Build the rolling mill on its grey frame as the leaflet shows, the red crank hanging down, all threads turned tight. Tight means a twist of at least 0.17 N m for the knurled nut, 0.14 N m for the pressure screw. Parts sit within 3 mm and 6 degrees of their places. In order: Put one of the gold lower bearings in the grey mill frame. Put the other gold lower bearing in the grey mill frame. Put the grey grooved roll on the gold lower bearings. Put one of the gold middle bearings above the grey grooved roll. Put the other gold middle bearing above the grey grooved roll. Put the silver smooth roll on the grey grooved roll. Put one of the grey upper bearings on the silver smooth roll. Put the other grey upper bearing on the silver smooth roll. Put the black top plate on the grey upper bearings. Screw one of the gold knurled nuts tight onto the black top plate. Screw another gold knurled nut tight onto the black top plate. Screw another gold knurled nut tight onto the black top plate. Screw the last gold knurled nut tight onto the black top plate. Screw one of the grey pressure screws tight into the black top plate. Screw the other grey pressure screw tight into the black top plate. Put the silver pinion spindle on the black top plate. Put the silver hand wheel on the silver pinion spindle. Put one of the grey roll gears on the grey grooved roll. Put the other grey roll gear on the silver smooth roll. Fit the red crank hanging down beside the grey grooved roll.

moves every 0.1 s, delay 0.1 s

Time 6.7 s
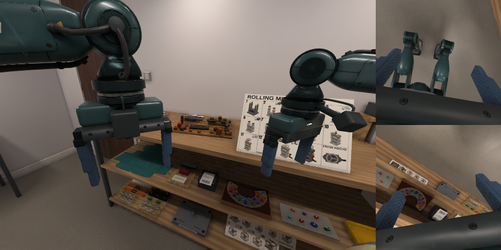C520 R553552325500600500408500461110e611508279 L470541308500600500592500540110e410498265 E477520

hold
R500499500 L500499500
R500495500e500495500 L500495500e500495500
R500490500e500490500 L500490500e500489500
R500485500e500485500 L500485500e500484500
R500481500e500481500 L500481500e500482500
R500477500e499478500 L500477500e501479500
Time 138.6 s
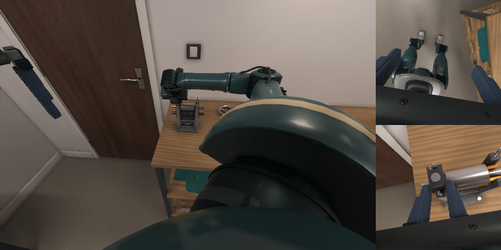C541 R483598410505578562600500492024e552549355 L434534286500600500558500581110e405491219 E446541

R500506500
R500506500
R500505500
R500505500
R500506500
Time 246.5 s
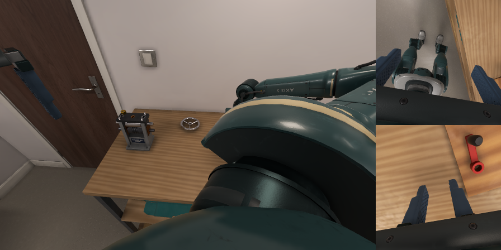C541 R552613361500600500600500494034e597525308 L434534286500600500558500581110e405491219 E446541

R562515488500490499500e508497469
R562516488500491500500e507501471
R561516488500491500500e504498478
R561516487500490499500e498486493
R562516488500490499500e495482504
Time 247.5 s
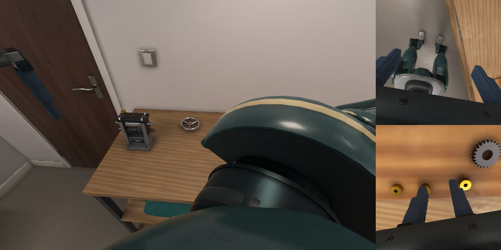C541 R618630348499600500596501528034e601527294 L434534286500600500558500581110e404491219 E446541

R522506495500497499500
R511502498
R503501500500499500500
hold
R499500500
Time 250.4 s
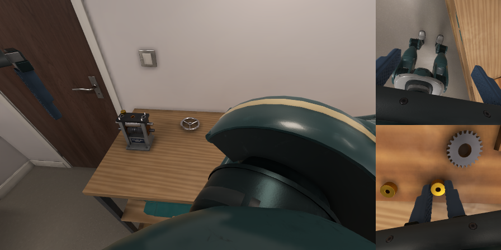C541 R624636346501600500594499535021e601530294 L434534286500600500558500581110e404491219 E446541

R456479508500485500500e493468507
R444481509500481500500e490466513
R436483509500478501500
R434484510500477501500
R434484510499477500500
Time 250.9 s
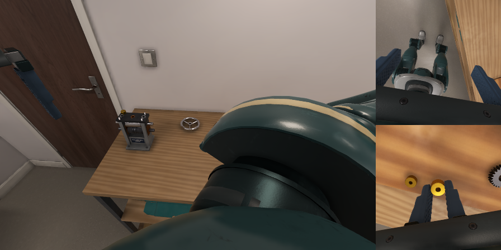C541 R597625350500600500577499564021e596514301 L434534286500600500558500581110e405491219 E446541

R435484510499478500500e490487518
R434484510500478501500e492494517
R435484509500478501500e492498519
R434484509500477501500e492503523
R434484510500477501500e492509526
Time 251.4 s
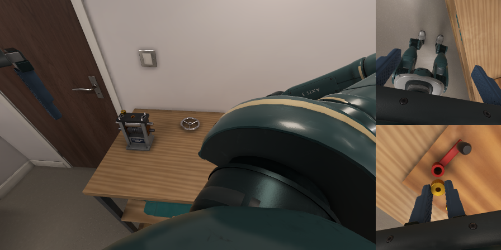C541 R561617356500600500544500590021e591510312 L434534286500600500558500581110e405491219 E446541

R434484510500478500500e491514530
R435484509500478500500
R435484509500477500500
R435484510500477501500
R434484510500478501500
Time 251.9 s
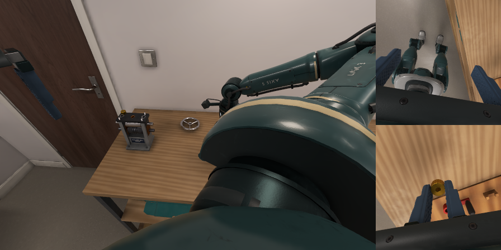C541 R525608361501600500502500600021e583521331 L434534286500600500558500581110e405491219 E446541

R434484509500478500500
R435484509500477500500
R435484510500477501500
R435484509500478501500
R434484509500478500500e437536528
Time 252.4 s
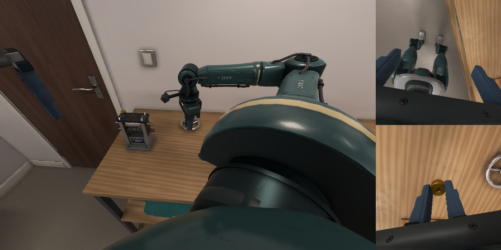C541 R489599366500600500460500592021e560545352 L434534286500600500558500581110e405491219 E446541

R434485509500477500500e432524522
R434485509501477500500
R435489509501477500500
R434492509501477501500
R433496509500477501500
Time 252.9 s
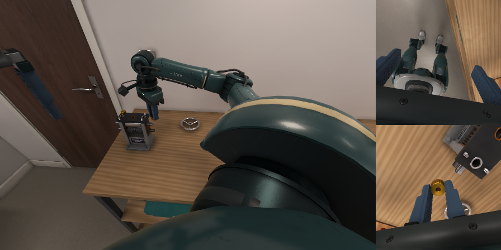C541 R454591372500600500425500566021e522553359 L434534286500600500558500581110e405491219 E446541

R435499509500478501500
R443502509501480501500
R455505507502484501500
R472507505501490501500
R485507503501495501500
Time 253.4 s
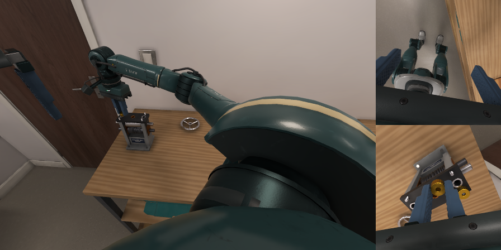C541 R424591376500600500407500536021e493550353 L434534286500600500558500581110e405491219 E446541

R494505502
hold
hold
hold
R501502501
R500504501
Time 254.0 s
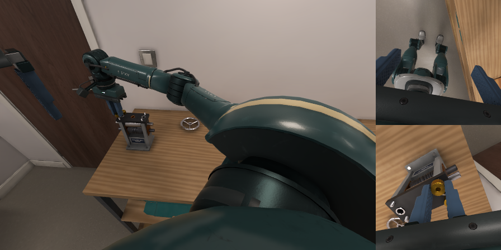C541 R421593376499600501406499533021e492550352 L434534286500600500558500581110e405491219 E446541

R500506501
R499507500
R500507500
R500506500
R500504501
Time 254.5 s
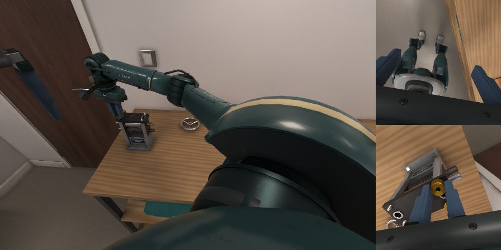C541 R421596376499600501406499534021e492552352 L434534286500600500558500581110e405491219 E446541

R500503500
hold
hold
R501502500500522499500
R501502501500544500500
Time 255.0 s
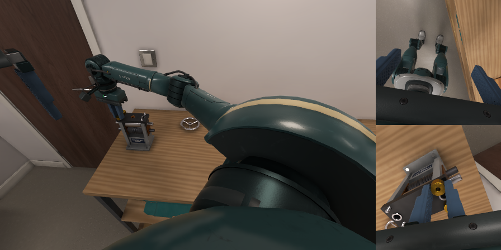C541 R421596376500600501411499545021e492552352 L434534286500600500558500581110e404491219 E446541

R500502501500552500500
R500502501500553500500
R500502501500553500500
R500503501500553500500
R500503501500554501500
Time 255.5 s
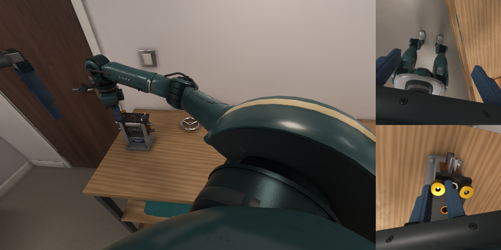C541 R421597376500600501487499599021e491553352 L434534286500600500558500581110e404491219 E446541

R500503502500554501500
R500503502500554500500
R500503502500554500500e497506498
R500503503500554500500
R500503503500553500500
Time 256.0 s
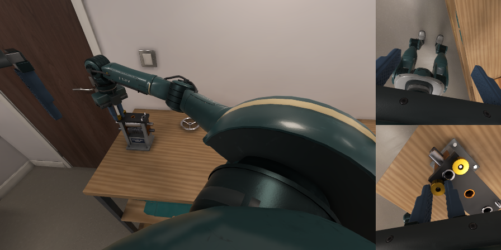C541 R421596376500600501576499565021e490556351 L434534286500600500558500581110e404491219 E446541

R500503503500554500500
R500503503500554500500
R501503504500554500500e498509496
R501503504500554501500
R501504504501554500500
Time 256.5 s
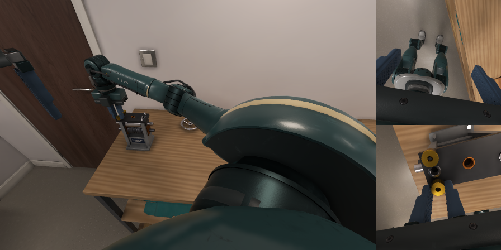C541 R421596376500600500596500472021e489559349 L434534286500600500558500581110e405491219 E446541

R502504504501554500500
R502504503500554500500
R502504503500554500500
R503504503500553500500
R503504503500550499500
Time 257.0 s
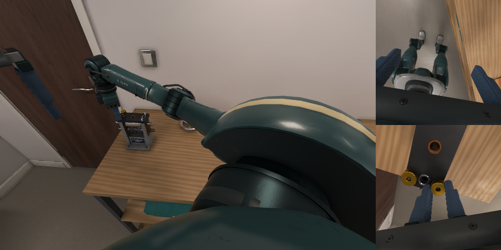C541 R421596376499600501530501405021e488561348 L434534286500600500558500581110e405491219 E446541

R503504502500532499500
R503504502500512499500
hold
hold
R500500501500500500500
hold
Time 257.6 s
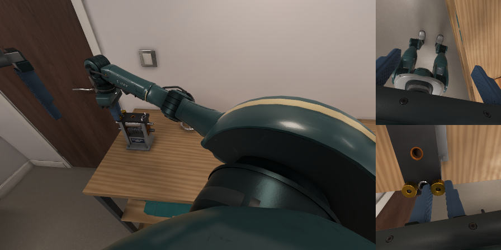C541 R420596376499600501502501400021e488562347 L434534286500600500558500581110e405491219 E446541

hold
hold
R500500500
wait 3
R500500500500500500510
R500500500500500500508
hold
hold
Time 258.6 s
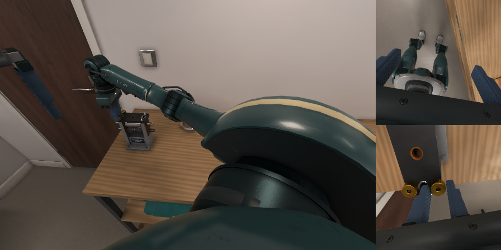C541 R420596376499600501502501400029e488562347 L434534286500600500558500581110e405491219 E446541

R500501500500495499500
R502502501500474499500
R502503501500453499500
R502501502500445499500
R501500501500443500500
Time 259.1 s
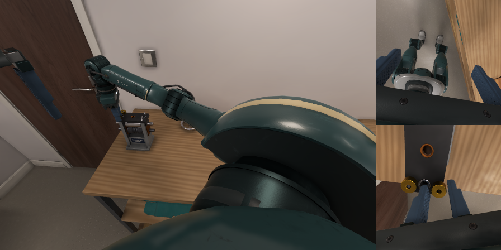C541 R421597376500600501548501412029e488560348 L434534286500600500558500581110e405491219 E446541

R500500500500443500500
R499500499501443500500
R500499500500442500500
R500499500500442500500
R500500500500443500500
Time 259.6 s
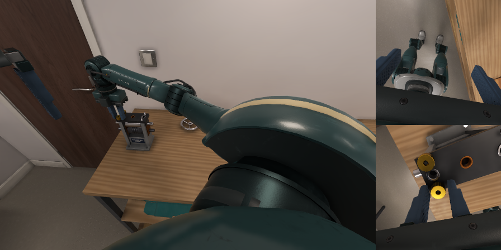C541 R421597376500600501600500501029e490557350 L434534286500600500558500581110e405491219 E446541

R500500499501442500500
R500499500501443500500
R499499500500443500500
R499500500500442499500e499497500
R500500500500442499500
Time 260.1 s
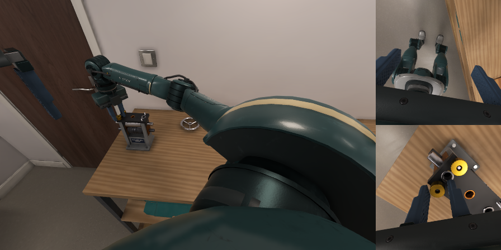C541 R421597376499600501547499588029e491554351 L434534286500600500558500581110e405491219 E446541

R500500499500442500500
R500499500500443500500
R500499500500443500500
R500499500500442500500
R500500500501442500500
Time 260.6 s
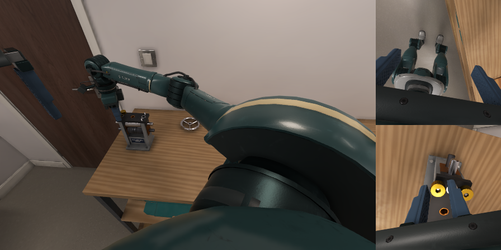C541 R421597376500600501444499583029e492552352 L434534286500600500558500581110e405491219 E446541

R500500500501443500500
R500499499500443499500
R500499499500442499500
R499500499500442500500
R500500500500443500500
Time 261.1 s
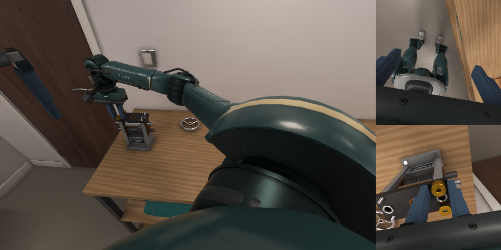C541 R421596376500600501401500489029e492550352 L434534286500600500558500581110e405491219 E446541

R500499500500443499500
R500500500500448499500
R500500500500469500500
R500500500500489500500
R500500500
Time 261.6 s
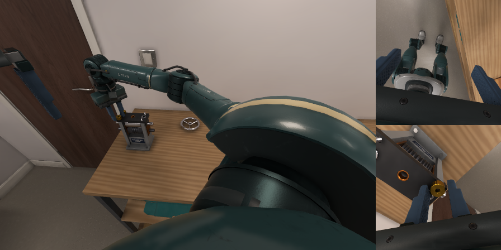C541 R421596376500600501440501420029e492548353 L434534286500600500558500581110e405491219 E446541

hold
R500500500500506500481
R500500500500525500500e500504499
R500500500500544500500
R500501499500552500500
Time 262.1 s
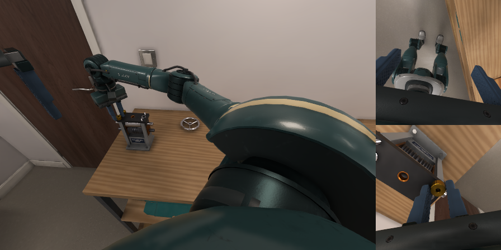C541 R421596376500600501422501437022e492549352 L434534286500600500558500581110e405491219 E446541

R500501499500553500500
R500501499500553500500
R500501499500553500500
R500501499500553501500
R500501499500554501500
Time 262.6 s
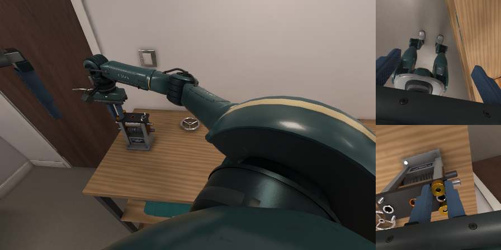C541 R421596376501600501405500531021e492550352 L434534286500600500558500581110e405491219 E446541

R500501499500554500500e499507498
R500501499500553500500
R500501499500553501500
R500501499500553501500
R500501499500553500500
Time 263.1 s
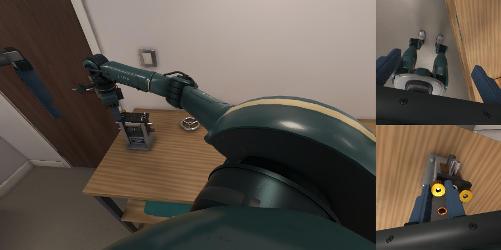C541 R421596376500600501476499597021e491553351 L434534286500600500558500581110e405491219 E446541

R500501499500553500500
R500501499500553500500
R500501499500553500500
R500501499500553500500
R500501499500553500500e498509496
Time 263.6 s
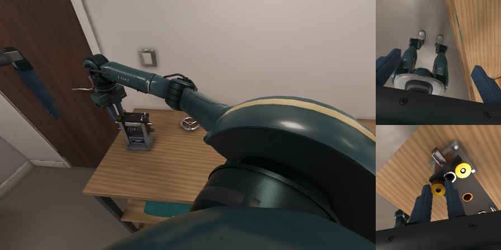C541 R421596376501600501568499573021e490554351 L434534286500600500558500581110e405491219 E446541

R500501499500553500500
R500501499500553500500
R500501499500553501500
R500502499500553501500
R500502499499554500500
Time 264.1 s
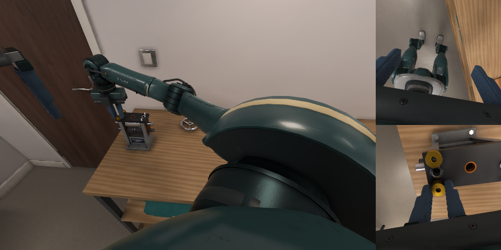C541 R421596376500600501598500482021e489558349 L434534286500600500558500581110e405491219 E446541

R500502499499554500500
R500502499500553500500
R500502499500553500500
R500502499500553501500
R500502499500548501500
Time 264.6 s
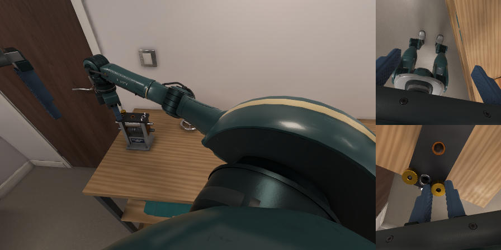C541 R421596376501600501537501407021e488560348 L434534286500600500558500581110e405491219 E446541

R500502499500529500500
hold
hold
R500500500500500500500
hold
hold
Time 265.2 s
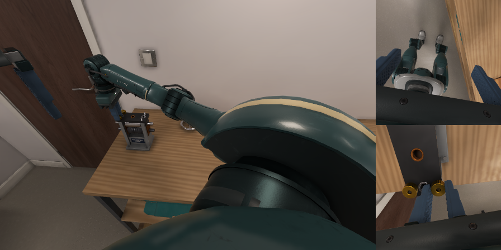C541 R421596376500600501502501400021e488561348 L434534286500600500558500581110e405491219 E446541

hold
hold
R500500500500500500510
R500500500500500500507
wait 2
R500500500500489500500
R500501500500466500500
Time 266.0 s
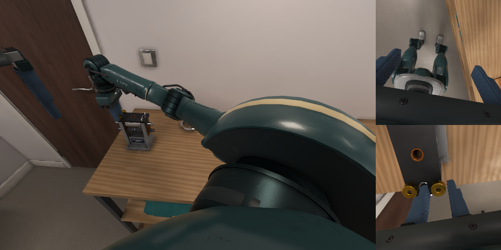C541 R421596376500600501504501400028e488560348 L434534286500600500558500581110e405491219 E446541

R500501500500449500500
R500501499500443500500
R500500500500442500500
R500499500500442500500
R500500500500443500500
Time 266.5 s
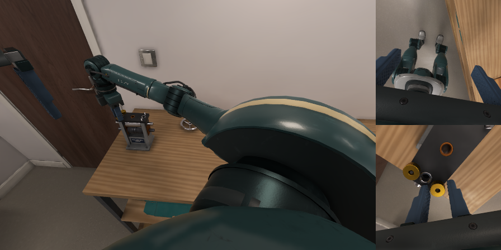C541 R421597376500600501585501447028e490557350 L434534286500600500558500581110e405491219 E446541

R500500500500443500500
R500500500500442500500
R500500500501442500500
R500500500501443500500
R500499500500443500500
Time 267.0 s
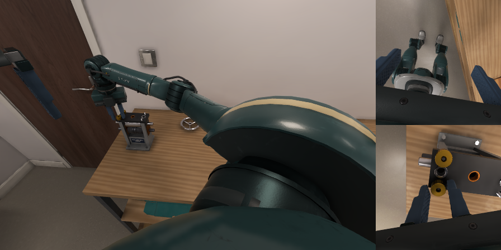C541 R421597376500600501587499550028e491555351 L434534286500600500558500581110e405491219 E446541

R500500500500443500500
R500500500500442499500
R500500500500442499500e499500499
R500500500500442500500
R500501500500442500500
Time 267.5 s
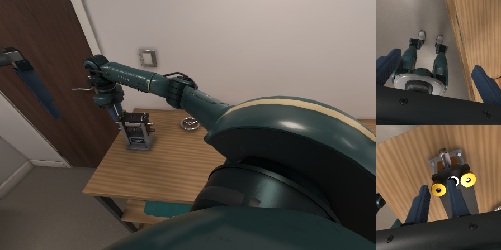C541 R421597376500600501497499600028e491553351 L434534286500600500558500581110e405491219 E446541

R500499500500442500500
R500499500500443500500
R500500500500443500500
R500500501500442499500
R500500500500442499500
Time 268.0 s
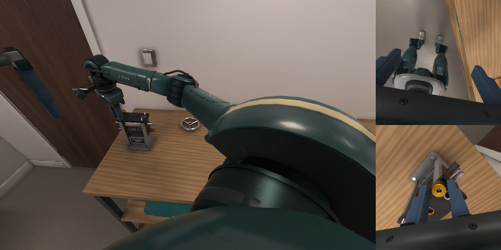C541 R421597376500600501410500544028e492551352 L434534286500600500558500581110e405491219 E446541

R500500500500443500500
R500500500500443500500
R500500500500442500500
R500500500500442500500
R500500500500453499500
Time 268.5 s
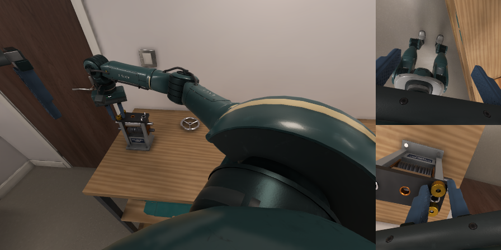C541 R421597376500600501419501441028e492549353 L434534286500600500558500581110e405491219 E446541

R500500500500476499500
hold
R500500500
hold
R500500500500510501482
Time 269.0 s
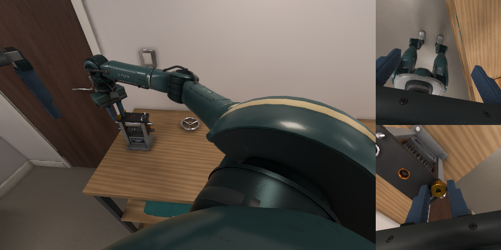C541 R421597376501600501442501419028e492548352 L434534286500600500558500581110e405491219 E446541

R500500500500531501500
R500500500500547500500
R500500500500552500500
R500500500500553500500
R500500500500554500500
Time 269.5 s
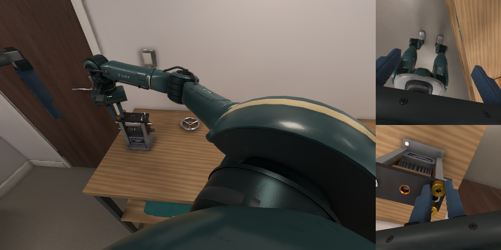C541 R421596376500600501403501476021e492549352 L434534286500600500558500581110e405491219 E446541

R500501500500554500500e499506498
R500501500500554500500
R500501500500554500500
R501501500500553501500
R501501500500553500500
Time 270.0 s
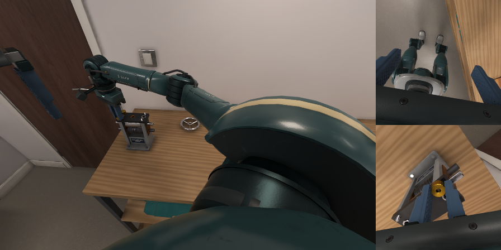C541 R421597376501600501428500569021e491551352 L434534286500600500558500581110e405491219 E446541

R501501500500553500500
R501501500500554500500
R501501500500554500500
R501501499500554500500
R501501499500553500500e498507498
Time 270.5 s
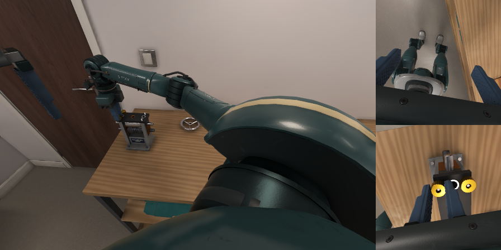C541 R421597376500600501520499598021e491553351 L434534286500600500558500581110e405491219 E446541

R501501499500553500500
R501501499500553500500
R501501499500554500500
R501501499500553500500
R501501499500553500500
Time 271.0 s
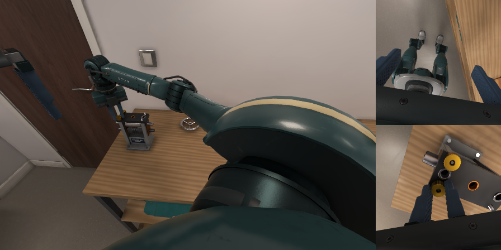C541 R421597376500600501593499536021e490556350 L434534286500600500558500581110e405491219 E446541

R501501499500554500500
R501501499499554500500
R500501499499553500500
R500501499500553500500e497508496
R500501499500553500500
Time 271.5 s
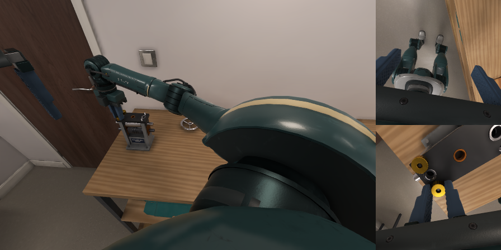C541 R421597376501600501581500441021e489558349 L434534286500600500558500581110e405491219 E446541

R500501499500553500500
R500501499500554501500
R500501499500544501500
R500501499500522500500
R500501499500506500500
